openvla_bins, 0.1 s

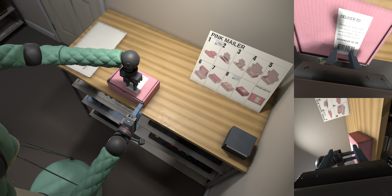R -34 59 1046, 46 -70 54, -7 58 81, 60. L -84 -63 1182, -3 54 84, 82 49 -29, 36. Base. Camera 1095, -2 -48 -87

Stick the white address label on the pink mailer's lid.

128 128 128 128 128 128 140 123 120 121 131 129 127 116 128 128 128
